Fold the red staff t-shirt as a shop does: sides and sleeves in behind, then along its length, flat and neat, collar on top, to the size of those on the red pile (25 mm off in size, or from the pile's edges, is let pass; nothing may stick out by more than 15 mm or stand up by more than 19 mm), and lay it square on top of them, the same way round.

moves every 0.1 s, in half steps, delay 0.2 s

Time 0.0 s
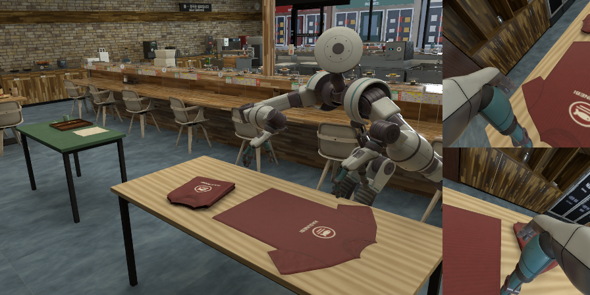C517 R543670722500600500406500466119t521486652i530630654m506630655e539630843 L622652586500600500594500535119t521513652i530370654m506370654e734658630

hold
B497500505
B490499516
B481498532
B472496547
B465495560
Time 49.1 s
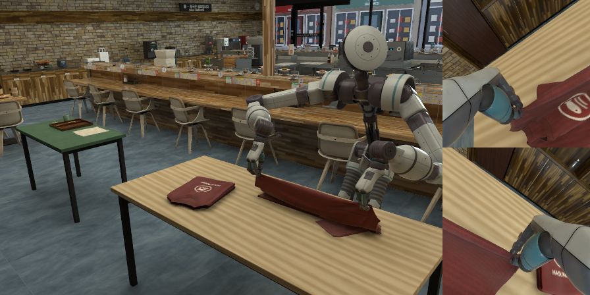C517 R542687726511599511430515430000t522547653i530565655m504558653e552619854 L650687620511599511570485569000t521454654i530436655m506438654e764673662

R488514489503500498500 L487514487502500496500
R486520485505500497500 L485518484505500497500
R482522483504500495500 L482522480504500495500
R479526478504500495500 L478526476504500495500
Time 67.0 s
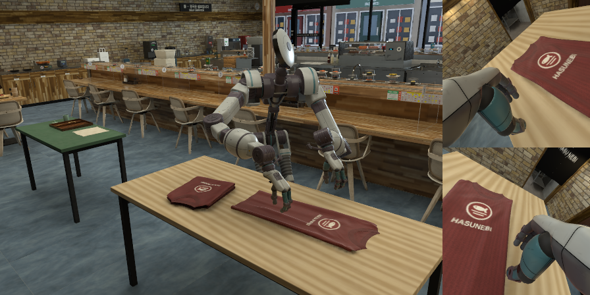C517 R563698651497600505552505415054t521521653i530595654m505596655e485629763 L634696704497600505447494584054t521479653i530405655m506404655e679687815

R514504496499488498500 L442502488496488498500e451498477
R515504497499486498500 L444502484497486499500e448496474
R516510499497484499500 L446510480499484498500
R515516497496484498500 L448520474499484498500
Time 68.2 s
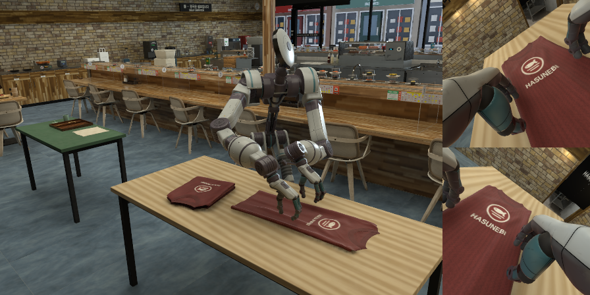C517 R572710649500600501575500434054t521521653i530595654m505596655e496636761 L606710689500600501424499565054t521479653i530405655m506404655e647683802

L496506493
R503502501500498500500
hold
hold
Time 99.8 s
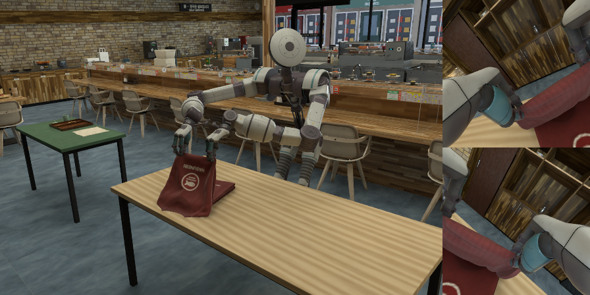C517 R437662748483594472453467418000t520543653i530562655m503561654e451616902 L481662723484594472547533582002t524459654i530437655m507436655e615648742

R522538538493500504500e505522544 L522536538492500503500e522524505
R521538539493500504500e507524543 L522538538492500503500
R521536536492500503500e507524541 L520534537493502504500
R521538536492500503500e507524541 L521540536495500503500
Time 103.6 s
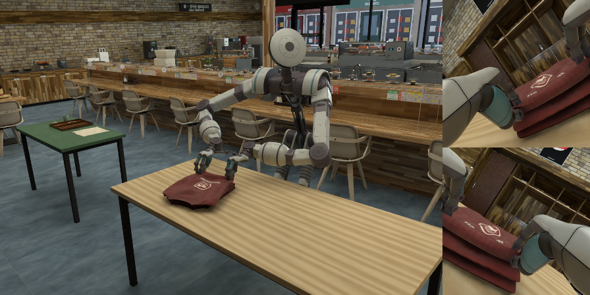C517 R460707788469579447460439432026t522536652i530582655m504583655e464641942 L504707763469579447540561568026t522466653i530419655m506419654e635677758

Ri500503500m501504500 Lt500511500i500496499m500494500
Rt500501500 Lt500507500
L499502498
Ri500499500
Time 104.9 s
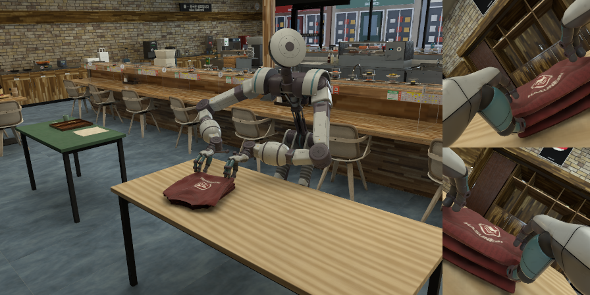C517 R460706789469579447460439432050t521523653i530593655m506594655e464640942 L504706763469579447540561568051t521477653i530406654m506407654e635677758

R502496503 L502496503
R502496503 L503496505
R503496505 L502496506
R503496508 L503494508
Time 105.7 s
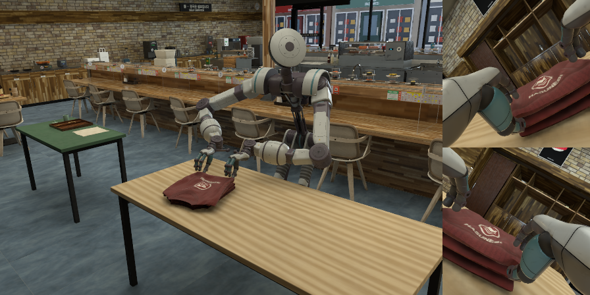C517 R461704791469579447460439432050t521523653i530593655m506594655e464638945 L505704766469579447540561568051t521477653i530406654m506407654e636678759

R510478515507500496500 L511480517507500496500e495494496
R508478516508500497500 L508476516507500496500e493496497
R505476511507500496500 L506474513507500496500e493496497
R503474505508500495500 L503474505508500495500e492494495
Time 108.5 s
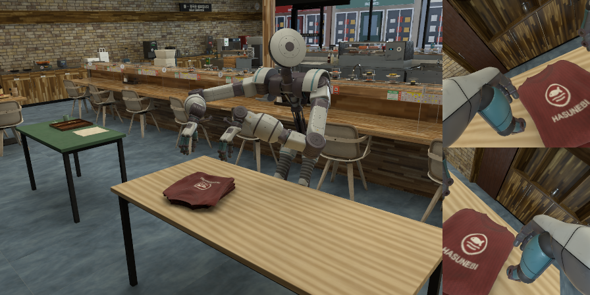C517 R446668777496600492450491414050t521523653i530593655m506594655e451615919 L501667745496600492550509586051t521477653i530406654m506407654e621658746

R499502498 L500502500
L498502501
hold
hold
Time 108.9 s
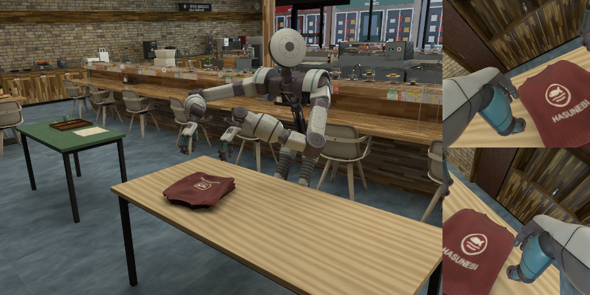C517 R446668777496600492450491414050t521523653i530593655m506594655e451615919 L501668745496600492550509586051t521477653i530406654m506407654e621658746

hold
L503502493499502503500t500499500m500502500
R502500499500498500500 L507502486498504504500t500500501i500499500m500501500
R502498499500494500500 L511502476496508505500t500494499i500503500m500502499
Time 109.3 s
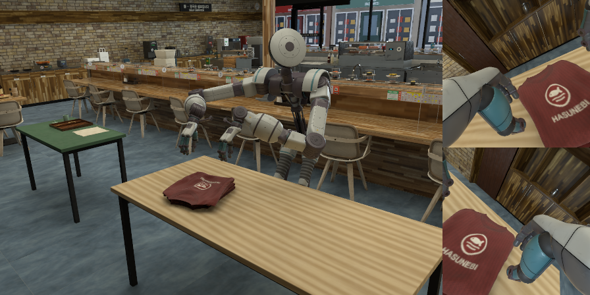C517 R446668777496600492450491414050t521523653i530593655m506594655e451615919 L500668745495600492550509586050t521477653i530406654m506407654e622658746

R501498497500492500500 L512504471494510506500t500499500i500500501m500501500
R501498497500490500500 L515508464493512507500t500499500
R502500496500490500500 L518510457491514508500t501493499i500504500m500503500
R501498497500488500500 L518512450489518512500t500501500i500502500m500500501e573496484
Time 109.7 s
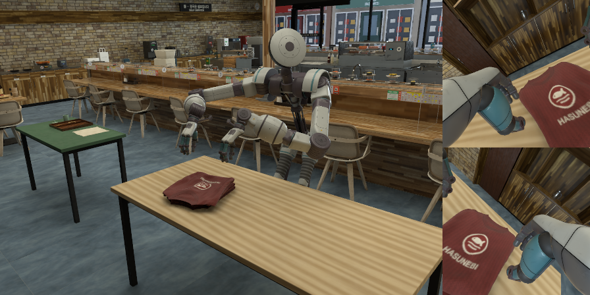C517 R446668776496600492456491411050t521523653i530593655m506594655e451614919 L503669737490599488557516581047t521475653i530406655m506409654e630658744

R501498497500486500500 L520516446488520515500t500502500m500499500
R501496497500486500500 L520520446488522515500m500499500
R502498496500486500500 L518522447489522512500
R502498496500484500500 L517522449487520513500
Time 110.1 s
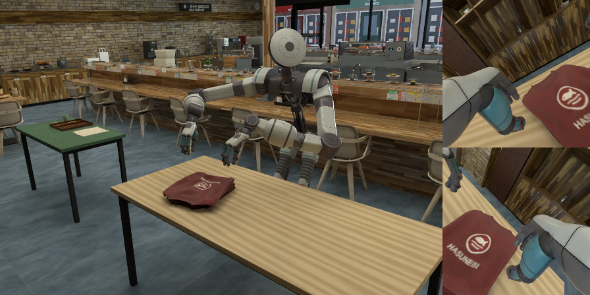C517 R446667775497600492464491407050t521523653i530593655m506594655e451614919 L506672727480596482565527571046t521475653i530409655m506409654e646658741

R501500497500484500500 L514524452488520515500
R501498497499486498500 L514526455488522515500
R501498497499486498500e499490498 L512526456488522515500e558494501
R502498496500484500500 L510526460488520515500e552494502
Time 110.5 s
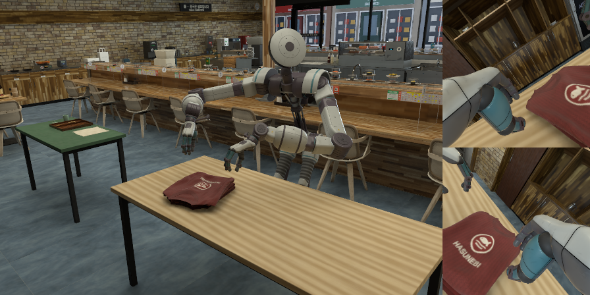C517 R447667775498600491475491404050t521523653i530593655m506594655e451614919 L509677717469592477572539557046t521475653i530409655m506409654e659658741

R502498496500484500500 L508528464489520517500
R501498497500486500500 L504534466492520517500
R499498496500486500500 L500536464493520519500
R501496494500486500500 L494538466493520519500
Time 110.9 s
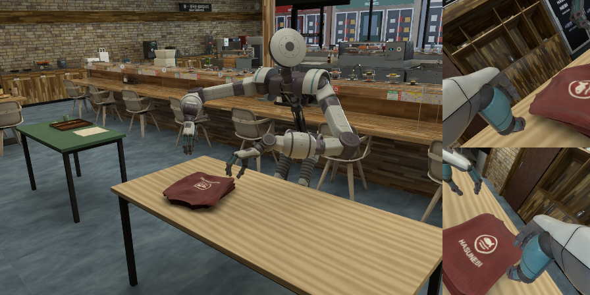C517 R447666774498600491487491401050t521523653i530593655m506594655e451612919 L510683708454585476575552541046t521475653i530409655m506409654e669657742

R502498496501486497500 L491542465493518519500
R501498497501486497500 L489544464493518519500
R501500497500484500500 L485546467493518519500
R502498496500486500500 L483542470493518519500
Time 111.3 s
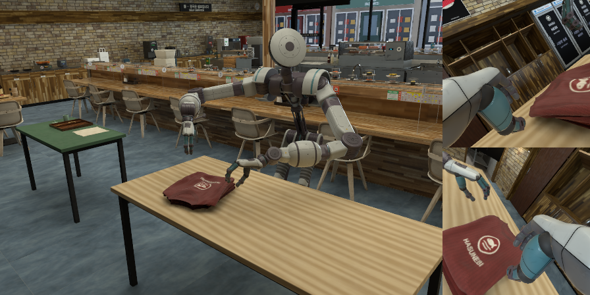C517 R448666773500600491496491400050t521523653i530593655m506594655e451612918 L507691702442578479573562529046t521475653i530409655m506409654e671658743

R502498496500488500500 L483538478494516516500
R501498497500490500500 L485532481496512512500
R500500500500492500500 L488528486497510509500
R500500500 L492520491498508508500
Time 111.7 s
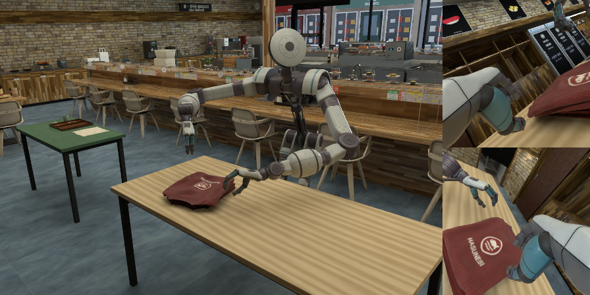C517 R448665772500600491506491401050t521523653i530593655m506594655e451613916 L503699696431570483568571518046t521475653i530409655m506409654e666659742

R500500500500496500500 L493512493499504506500
L495508496499502503500
R500500500
hold
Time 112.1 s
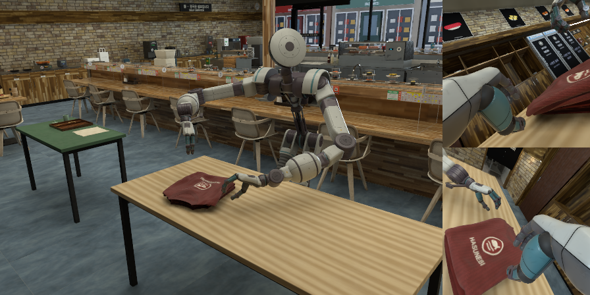C517 R448665772500600491509491401050t521523653i530593655m506594655e451613916 L502702695427567485566574514046t521475653i530409655m506409654e662659742

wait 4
L501498502
R501498502
hold
hold
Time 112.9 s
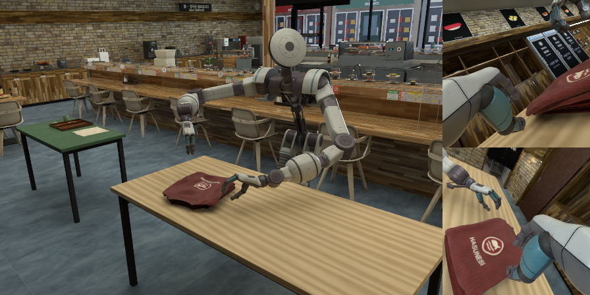C517 R448665772501600491509491401050t521523653i530593655m506594655e451613916 L502702695427567485565574514046t521475653i530409655m506409654e662659742

hold
L494508499
L490516499498500501500
L486526500499500503500
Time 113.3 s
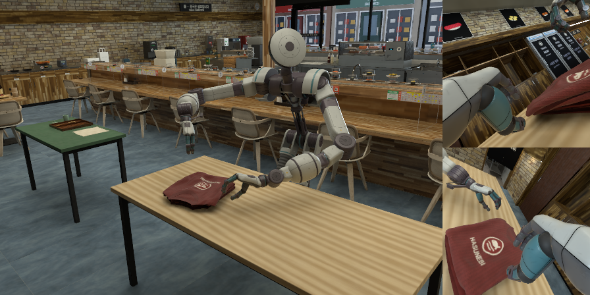C517 R448665773501600491509491401050t521523653i530593655m506594655e451613916 L502702695427567485565574514046t521475653i530409655m506409654e662660742

L480532499
L475534498499500503500
L472532497
L471526495499500503500
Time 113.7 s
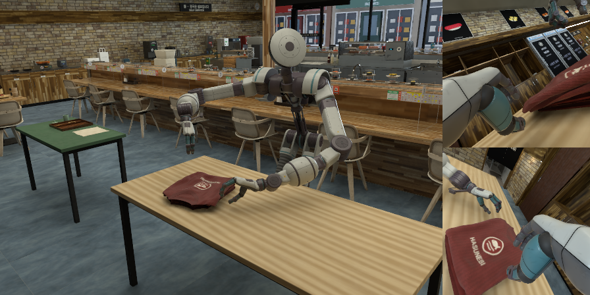C517 R448665773500600491509491401050t521523653i530593655m506594655e451613916 L497708695426566485564576514046t521475653i530409655m506409654e656663745

L468518495
L465514494498498501500
L462510493
L462506493
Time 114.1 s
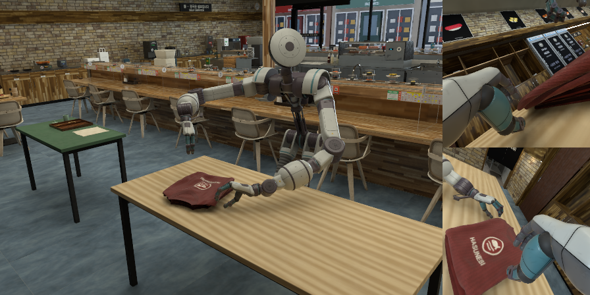C517 R448665773500600491509491401050t521523653i530593655m506594655e451613916 L491713694425564484563577513046t521475653i530409655m506409654e647666747

L465504490
L471504492500500500500
L478500495
R500500500 L489498498
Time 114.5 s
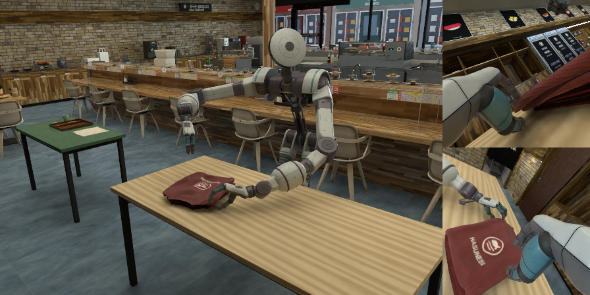C517 R448665773500600491509491401050t521523653i530593655m506594655e451613916 L483714692425564484563577513046t521475653i530409655m506409654e638665747

hold
hold
hold
Lt500499500i500502500m500502500
Lt500495500i500506500m500505500
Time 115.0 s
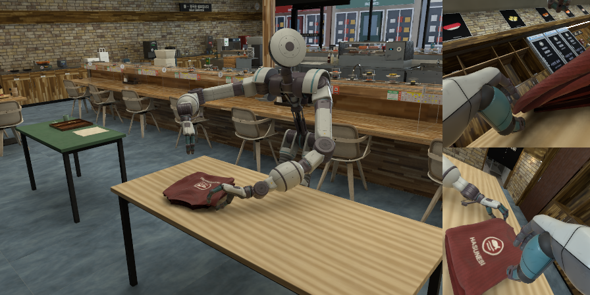C517 R448665773501600491509491401050t521523653i530593655m506594655e451613916 L482714692425564484563577513046t521475653i530409655m506409654e636665747

hold
Li500506500m500505500
Lt500497500i500506500m500505500
Lt500497500i500506500m500505500
Lt500497500i500506500m500505500
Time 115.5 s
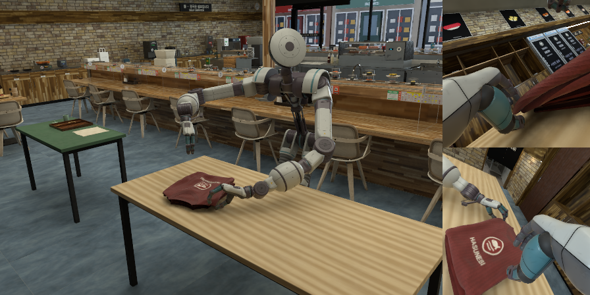C517 R448665773501600491509491401050t521523653i530593655m506594655e451613916 L482714692425564484563577513034t522470653i530417655m506416654e636665747

Lt500497500i500506500m500505500
Lt500496500i500506500m500505500
Li500507499m500505500
Lt500496500i500507499m500505500
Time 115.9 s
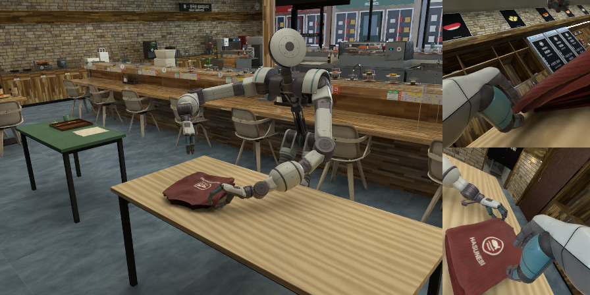C517 R448665773501600491509491401050t521523653i530593655m506594655e451613916 L482714692425564484563577513025t522467653i530423655m506421654e636665747

Lt500496500i500506500m500505500
Lt500496500i500505500m500505500
Lt499496500i500506500m500505500
Lt499496500i500507500m500505500
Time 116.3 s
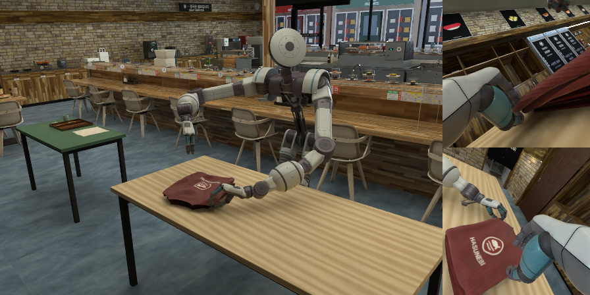C517 R448665773501600491509491401050t521523653i530593655m506594655e451613916 L482714692425564484563577513012t522462653i530431655m506429655e636665747

Lt500495500i500507499m500505500
Lt500495500i500507498m500505500
Lt500495500m500505500
Lt500497499m500501499
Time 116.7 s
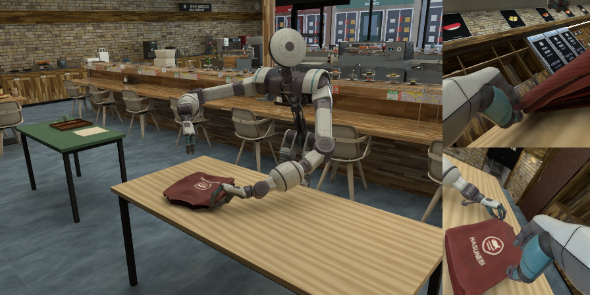C517 R448665773501600491509491401050t521523653i530593655m506594655e451613916 L482714692425564484563577513003t521458653i530437655m506434655e636665747

Lt502482495i499510496m500505497
Lt504469488i498519491m501509495
Lt505460483i498525488m501512494
hold
Lm500505497
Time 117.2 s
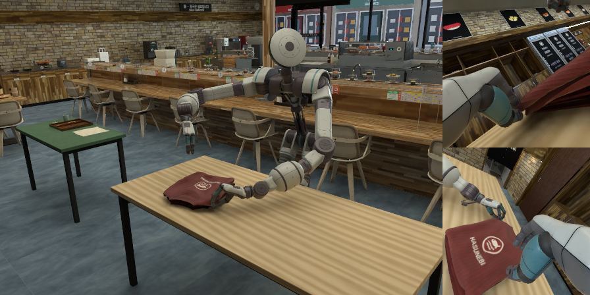C517 R448665773501600491509491401050t521523653i530593655m506594655e451613916 L482714692425564484563577513000t521456653i531437655m506444651e636665747

Lt506464484
hold
Lt506463484m501503499
hold
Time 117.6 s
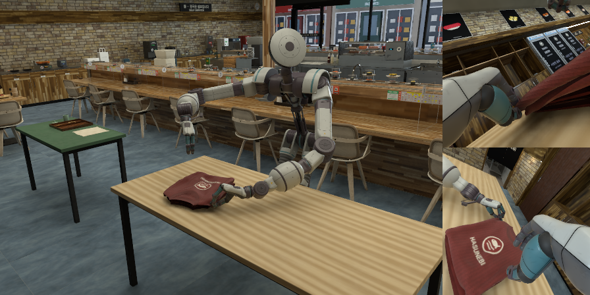C517 R448665773501600491509491401050t521523653i530593655m506594655e451613916 L482714692425564484563577513000t520454653i530436655m506446650e636665747

hold
Lm501504498
L500498500t506463483
L501488502
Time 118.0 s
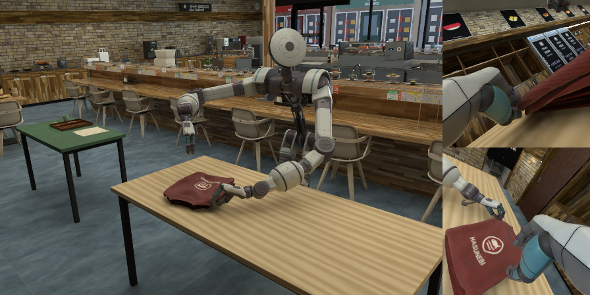C517 R448665773501600491509491401050t521523653i530593655m506594655e451613916 L482714692425564484563577513000t520454653i530436655m507446650e636665747

L504474502501500497500
L508458505501500494500
L511446510501500494500
L514444515501500494500
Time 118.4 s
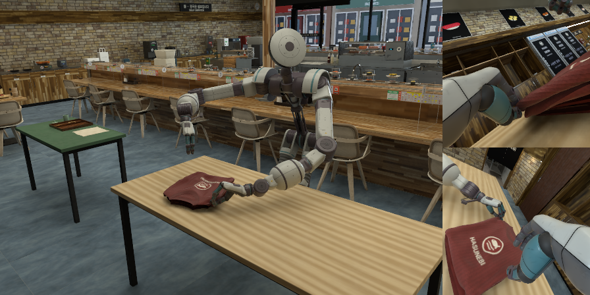C517 R448665773501600491509491401050t521523653i530593655m506594655e451613916 L483709692426566484564575514000t520454653i530436655m508445650e640663745

L516446513501500494500
L517446515502502496500
L516448518502502496500
L520448520
